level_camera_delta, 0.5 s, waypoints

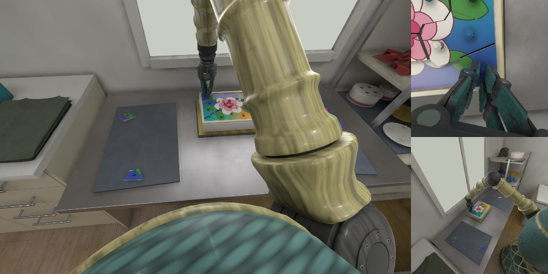R 9 544 768, 1 100 0, -95 0 32, 12. Base. Head -32 50. Camera 1430, 0 77 64, 100 0 0

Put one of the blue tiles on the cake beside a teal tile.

R498507499500500500497 B500500500
